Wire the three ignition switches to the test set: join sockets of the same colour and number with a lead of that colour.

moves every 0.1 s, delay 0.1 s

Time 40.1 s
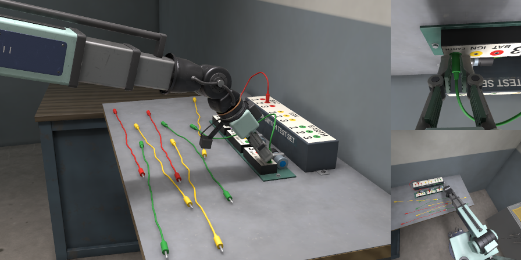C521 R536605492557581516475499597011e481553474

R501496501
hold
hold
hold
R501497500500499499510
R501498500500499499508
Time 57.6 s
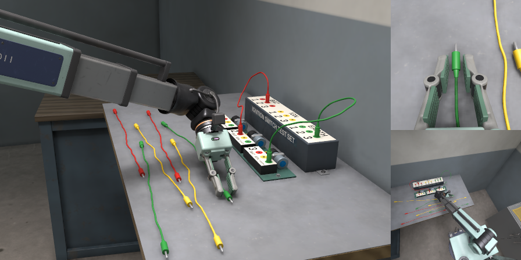C521 R511613465521557421404500474019e479572497

R500502499500500500491
R500502499500500500491
R500502499500500500491
R500502499501500500494
R500502499501500500494
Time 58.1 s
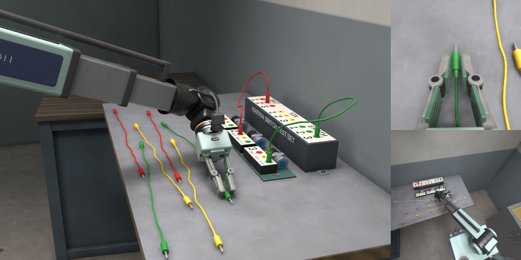C521 R511613465522557421404500474011e479572497

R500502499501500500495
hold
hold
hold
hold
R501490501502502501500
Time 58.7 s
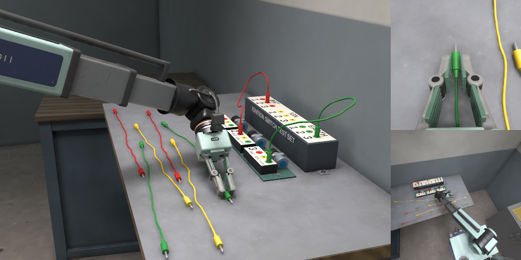C521 R511613465522557421404500474011e479572497

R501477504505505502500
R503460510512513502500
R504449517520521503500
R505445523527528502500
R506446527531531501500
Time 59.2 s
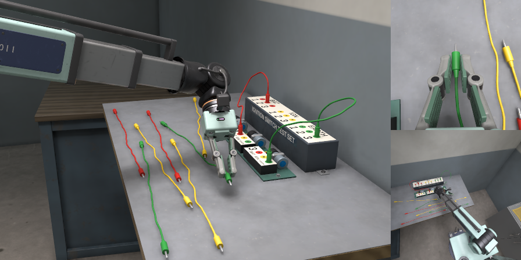C521 R512601468509569428401501488012e484559497

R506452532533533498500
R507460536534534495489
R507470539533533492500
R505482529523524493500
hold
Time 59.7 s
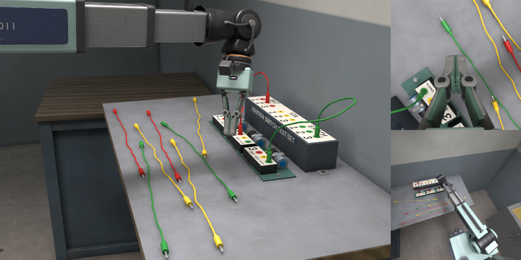C521 R514584482489594467406501533000e498531490

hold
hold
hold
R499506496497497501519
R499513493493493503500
